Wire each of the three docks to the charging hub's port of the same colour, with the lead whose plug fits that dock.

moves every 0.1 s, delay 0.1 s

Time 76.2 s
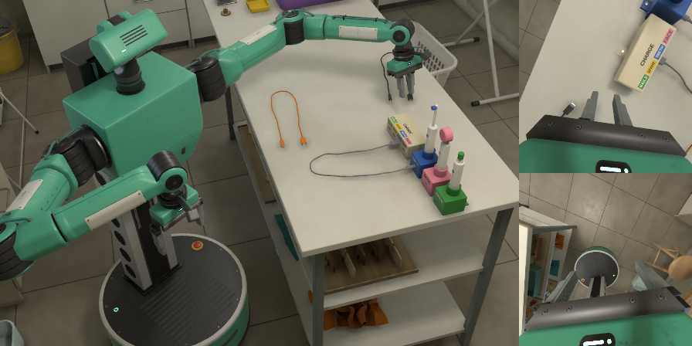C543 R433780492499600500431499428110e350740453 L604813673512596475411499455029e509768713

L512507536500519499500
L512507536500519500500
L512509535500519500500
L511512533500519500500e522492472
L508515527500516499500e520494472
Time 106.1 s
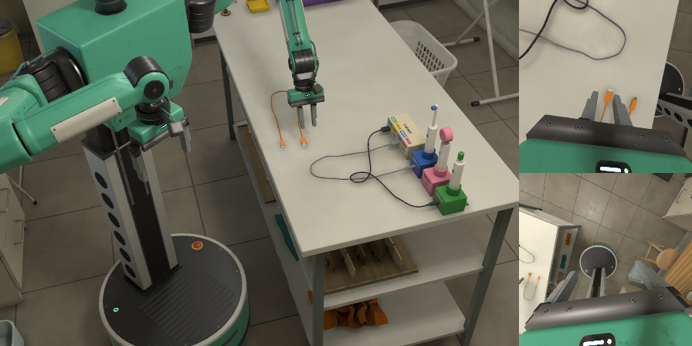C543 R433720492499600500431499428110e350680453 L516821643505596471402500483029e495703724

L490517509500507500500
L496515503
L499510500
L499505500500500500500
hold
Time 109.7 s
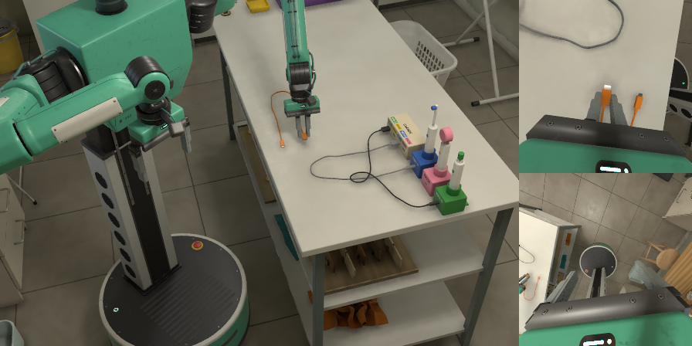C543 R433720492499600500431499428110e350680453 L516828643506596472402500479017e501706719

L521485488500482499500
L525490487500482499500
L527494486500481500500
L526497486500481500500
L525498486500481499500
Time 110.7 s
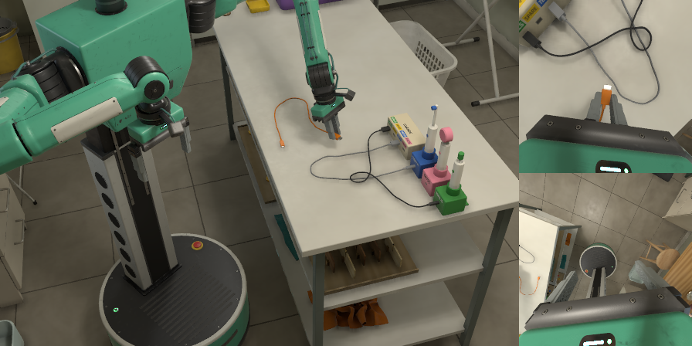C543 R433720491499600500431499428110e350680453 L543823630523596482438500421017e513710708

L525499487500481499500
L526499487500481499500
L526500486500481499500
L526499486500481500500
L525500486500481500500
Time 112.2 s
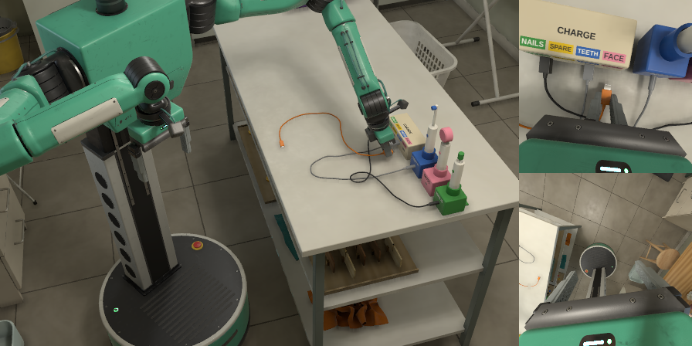C543 R433720491499600500431499428110e350680453 L582830618528596507524500403017e532720678

L505499501
hold
hold
L499499500
hold
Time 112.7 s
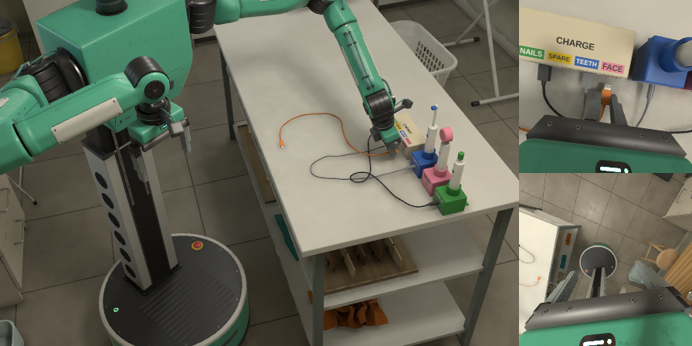C543 R433720491499600500431499428110e350680453 L585831618528596508525500403017e532720677

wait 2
L502498501
L505499502500500499500
L506499502
L505499501
L504498501
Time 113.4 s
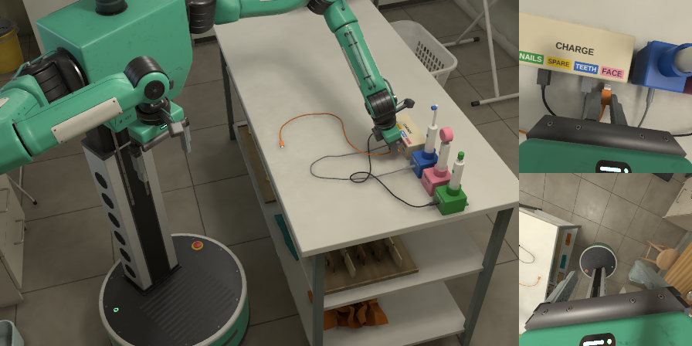C543 R433720491499600500431499428110e350680453 L587831619529595508525500403017e532720677

L502499501
L502499501
L502499501
L502498501
L502498501
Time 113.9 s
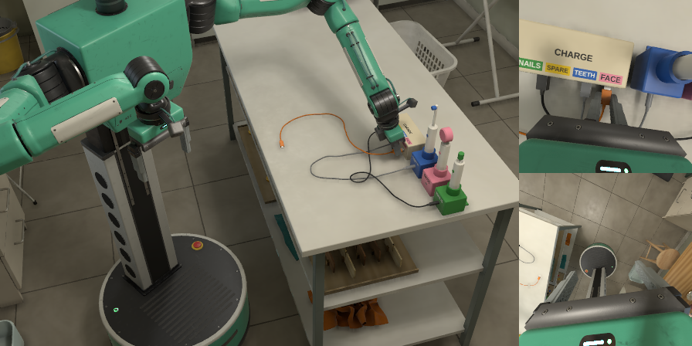C543 R433720491499600500431499428110e350680453 L589831619529596507525500403017e532721677

L503498501
hold
hold
L505499502
L508499502
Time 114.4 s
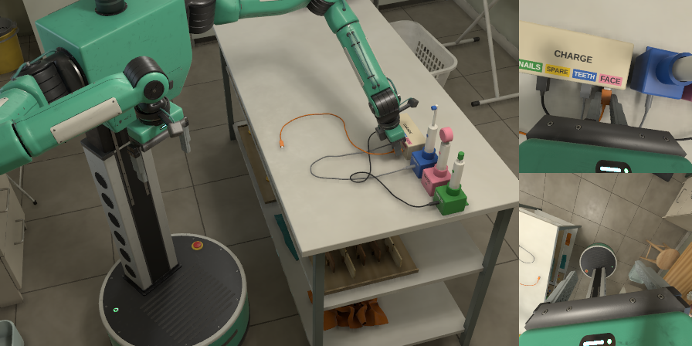C543 R433720491499600500431499428110e350680453 L589831619528596507525500403017e532721676

L511498503
L513499503
L512499503
hold
L506499502
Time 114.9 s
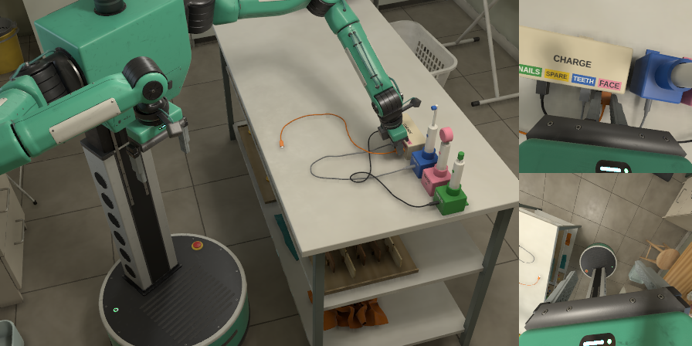C543 R432720491500600500431500428110e350680453 L590831620527596508525501403017e533721675

L502499501
L500499501
L498499500
L497498500
R498499501
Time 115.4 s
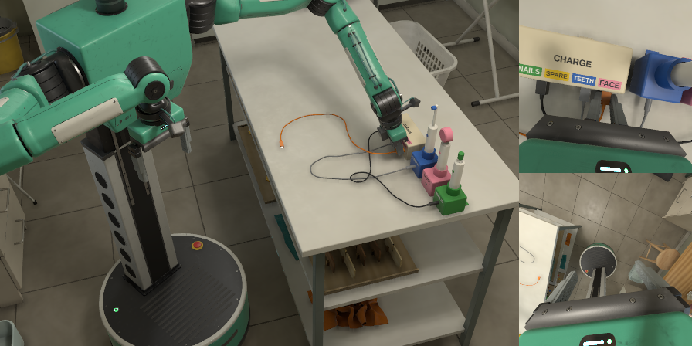C543 R433720491499600500431499428110e350680453 L590831620529595508525500403017e532721676

hold
hold
L498498500500500500511
hold
hold
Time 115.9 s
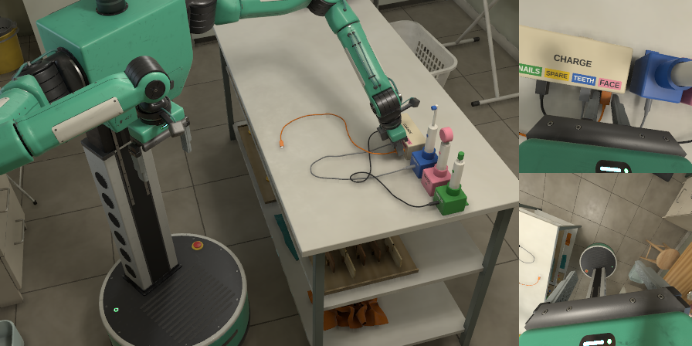C543 R433720492499600500431499428110e350680453 L590831620529595508525500403028e532721676

hold
L497494500
L495486499500501500500
L490479500500505500500
L483475501500510500500e495485517
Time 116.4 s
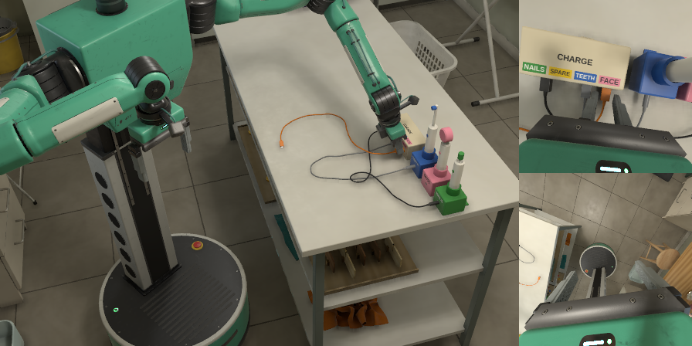C543 R433720491499600500431499428110e350680453 L588826619529595507522500402028e531719679

L475477504500514500500
L469482507500517500500
L465489509500519500500
L464494510500519500500
L462497510500519500500
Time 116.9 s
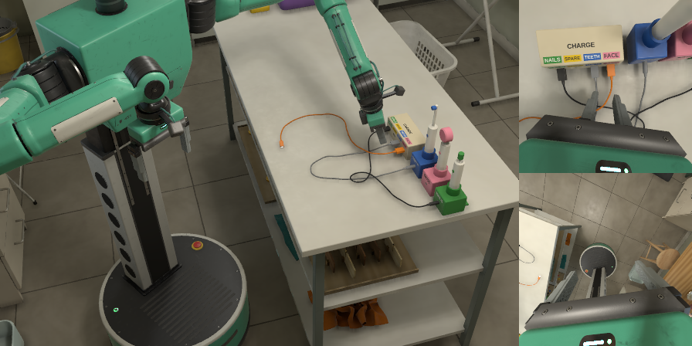C543 R433720492499600500431499428110e350680453 L573818622530595498492500400028e524713694

L463498510500519500500
L462499511500519501500
L463500511500519501500
L462500511500519500500
L462499511500519500500
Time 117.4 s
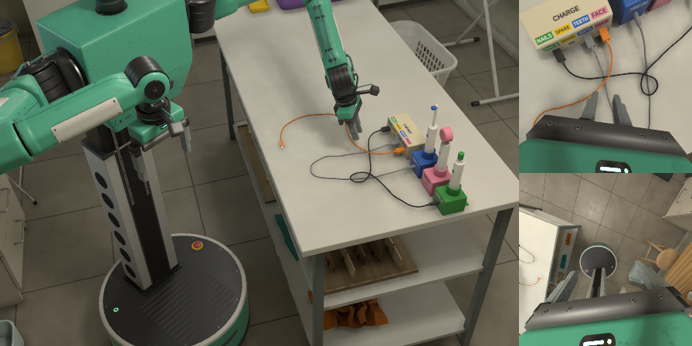C543 R433720492499600500431499428110e350680453 L553818627527595488458500409028e515711706

L462499511500519500500
L463500511500519501500
L463500510500519501500
L463500511500519500500
L463499511500519500500
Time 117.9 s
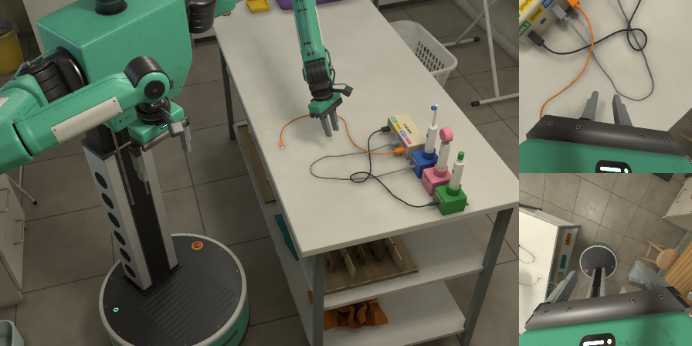C543 R433720492499600500431499428110e350680453 L534819632521595479429500429028e507708715

L462499511500519500500
L462500511500519500500e487495513
L462500511500519500500e487496512
L462500511500519501500e487495511
L462499511500519501500
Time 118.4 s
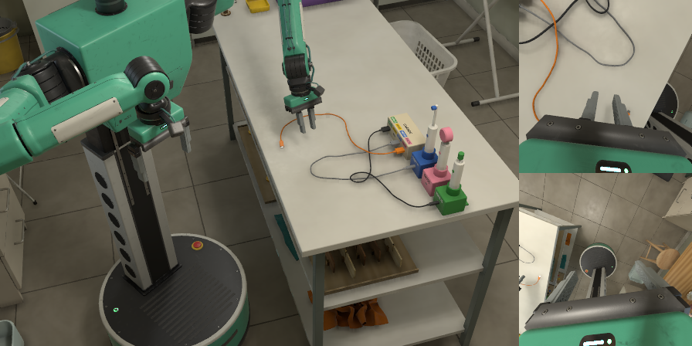C543 R433720492499600500431499428110e350680453 L515819637513596473409500458028e499705721

L463501511500519500500
L463503511500519500500
L467507509500517500500
L474512508500514500500
L484515504500510500500e515502489
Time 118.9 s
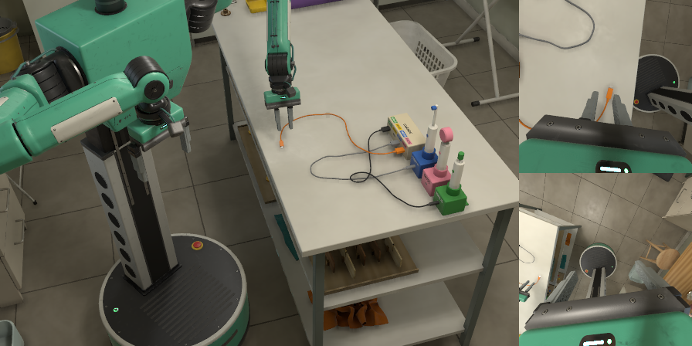C543 R433720491499600500431499428110e350680453 L498822642504595471401500488028e497702722

L492515502e518505485
L497513501501502501500
L499508500
L499503500500500500500
hold
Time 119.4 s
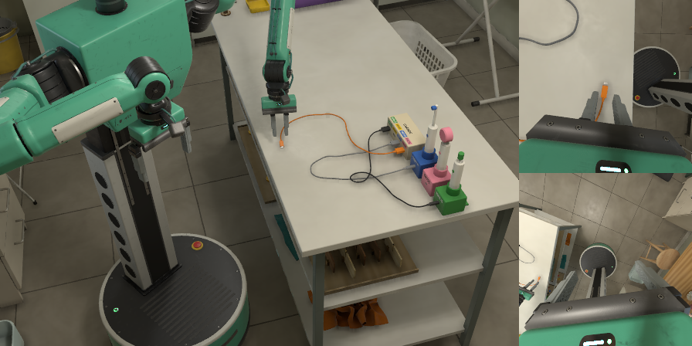C543 R433720491499600500431499428110e350680453 L496828642502596471400500493028e503704718

hold
hold
hold
L500507499
L500515498500499500500
L500518498
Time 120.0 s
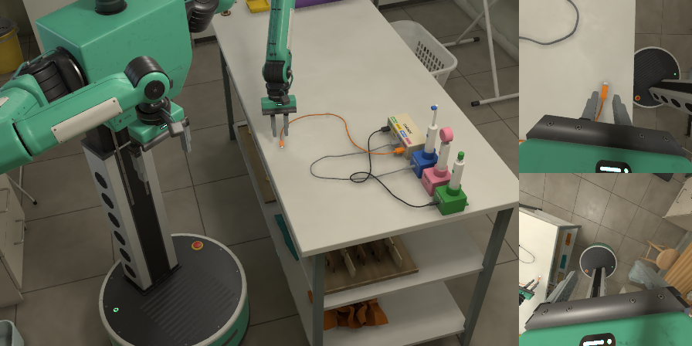C543 R433720491499600500431499428110e350680453 L496830642502596471400500493028e506707716

L500515499
L498511500
L498508501
L498505500
L499503500
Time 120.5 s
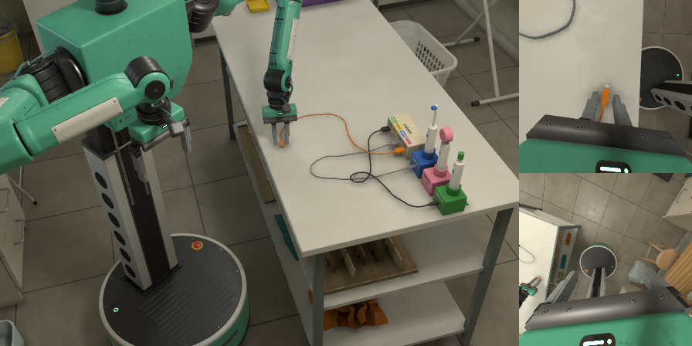C543 R433720492499600500431499428110e350680453 L496837642502596471400500492028e510710712

hold
L499502500499500500472
hold
hold
hold
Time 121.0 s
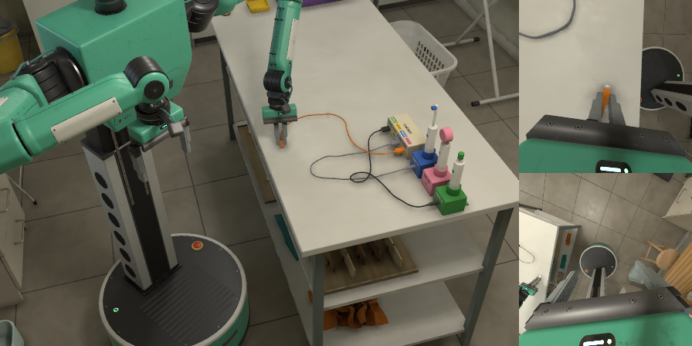C543 R433720491499600500431499428110e350680453 L497837642502595470400500492012e510710712

hold
hold
L498495500500499500500
L499487499500498500500
L502477497500495500500
L507470494500490500500
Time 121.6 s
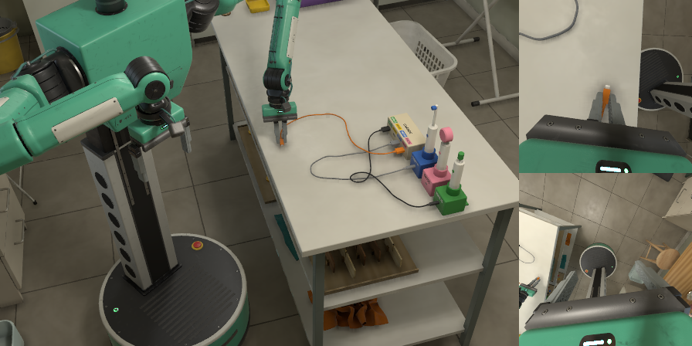C543 R433720491499600500431499428110e350680453 L497832641503595470401500489012e507707715

L517472486500485500500
L528478477500482500500
L534488472500481500500
L537494470500481499500
L538498470500481499500
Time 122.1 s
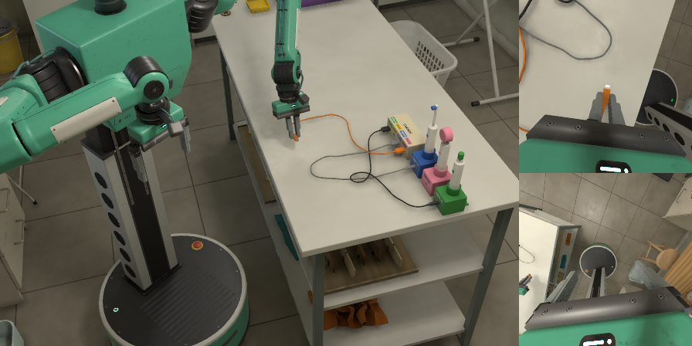C543 R433720491499600500431499428110e350680453 L512823630512596473409500458012e508708714

L536499470500481499500
L536499470500480500500
L536499470500481500500
L537499470500481499500
L537499470500481499500
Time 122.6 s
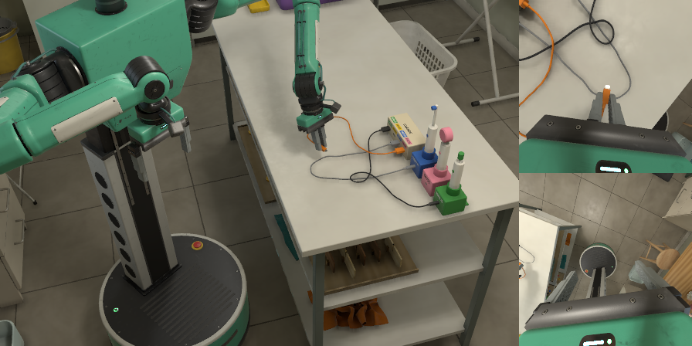C543 R433720492499600500431499428110e350680453 L532823615521596479429500430012e519715701

L536499471500481499500
L537499471500480500500
L537499471500480500500e518510465
L536499471500481499500e517509464
L536499470500481499500e515510464
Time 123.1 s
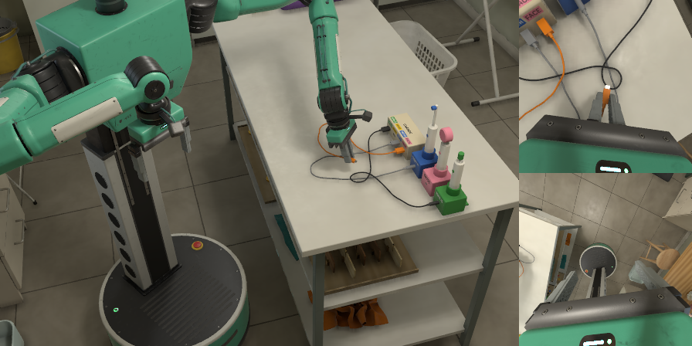C543 R433720491499600500431499428110e350680453 L553823600527596488458500409012e528721685

L536499470500481499500e514511461
L536499471500481499500e512510461
L537499470500481499500e511509459
L537500470500481500500
L536501472500481499500
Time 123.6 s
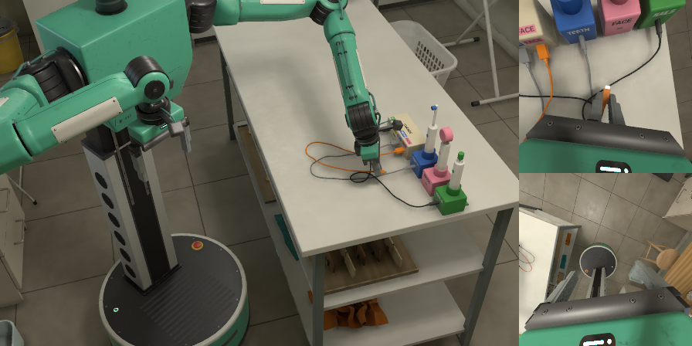C543 R433720491499600500431499428110e350680453 L573823585529596498492500400012e535726665

L537504475500481499500
L537509479500481499500
L532514489500484499500
L524516499500488499500
L519512505499493499500
